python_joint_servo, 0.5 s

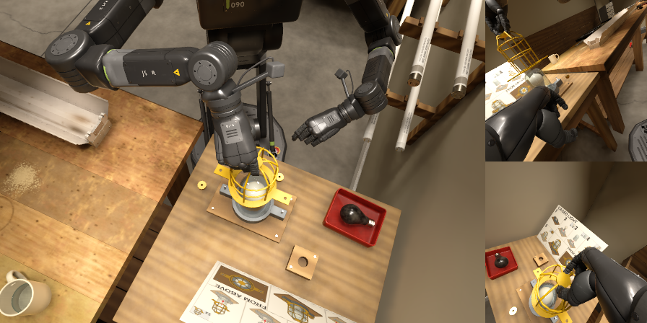R joints 89 36 -71 104 64 -81 75, 519 -76 313, 1 29 -96, 100 -6 0, 15, tips 15 26 124, 15 66 125, 7 45 63, -10 43 56, -22 42 51. L joints 11 42 -23 113 85 -63 -39, 347 122 59, -6 -35 -94, -36 88 -31, 27, tips 15 -18 124, 16 -76 125, 6 -44 74, -10 -40 66, -22 -39 60. Torso joints 386. Base. Camera 789 -173 947, -39 10 -91, 16 99 4
right.servo_j([1.556, 0.634, -1.237, 1.818, 1.114, -1.418, 1.303])
right.gripper.move(0.015)
right.move_thumb(0.015, 0.026, 0.124)
right.move_index(0.015, 0.066, 0.125)
right.move_middle(0.007, 0.045, 0.063)
right.move_ring(-0.010, 0.043, 0.056)
right.move_little(-0.022, 0.042, 0.051)
left.servo_j([0.187, 0.730, -0.396, 1.980, 1.479, -1.106, -0.674])
left.gripper.move(0.027)
left.move_thumb(0.015, -0.018, 0.124)
left.move_index(0.016, -0.076, 0.125)
left.move_middle(0.006, -0.044, 0.074)
left.move_ring(-0.010, -0.040, 0.066)
left.move_little(-0.022, -0.039, 0.060)
torso.move(0.386)
base.move(0.000, 0.000, 0.000)

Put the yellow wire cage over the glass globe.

right.servo_j([1.465, 0.609, -1.282, 1.836, 1.003, -1.359, 1.358])
right.gripper.move(0.000)
right.move_thumb(0.017, 0.045, 0.118)
right.move_index(0.018, 0.047, 0.119)
right.move_little(-0.021, 0.042, 0.051)
left.servo_j([0.186, 0.730, -0.396, 1.980, 1.479, -1.106, -0.674])
left.move_little(-0.021, -0.039, 0.059)
